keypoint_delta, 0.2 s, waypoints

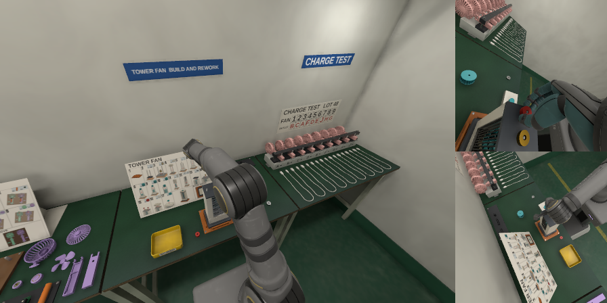R -20 521 457, 0 100 0, 99 0 -11, 15, tips 13 24 105, 20 51 105, 5 52 105. Base. Camera 775, 0 60 80, 100 0 0

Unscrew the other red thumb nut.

R499499501518501486485500512t499510497i499495499m500496499 B500500500
